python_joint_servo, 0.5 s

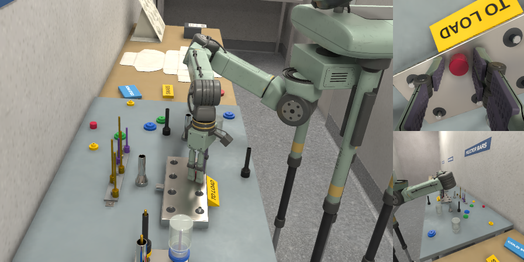R joints 43 108 -80 123 111 -89 122, 582 146 49, 0 0 -100, 64 77 0, 38. Torso joints 607. Base. Camera 883 1099 715, -25 -85 -47, -97 24 7
arm.servo_j([0.747, 1.880, -1.390, 2.152, 1.932, -1.546, 2.121])
arm.gripper.move(0.038)
torso.move(0.607)
base.move(0.000, 0.000, 0.000)

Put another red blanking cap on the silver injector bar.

arm.servo_j([0.817, 1.871, -1.310, 2.111, 1.966, -1.628, 1.951])
